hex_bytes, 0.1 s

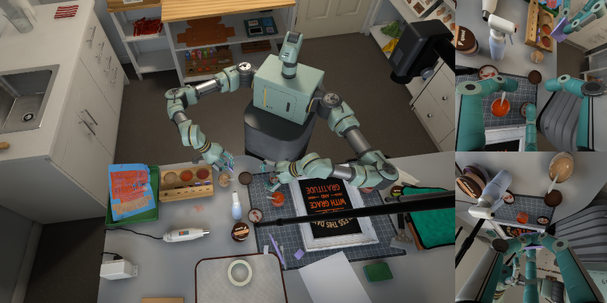R -67 1037 583, 54 83 -12, 34 -9 94, 2, tips 0 -7 146, 7 3 146, -11 6 147. L 96 1050 530, -64 74 21, -53 -62 58, 47, tips 0 32 133, 27 -16 133, -27 -16 132. Base. Camera 1280, -6 84 53, 100 7 0

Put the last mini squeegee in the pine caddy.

9387DC7C77D989165BF9D80081A7F37E67F37E681A7F37E68347347E18838085A5AED8007FE7E78257F680D7CD7F380D800800800
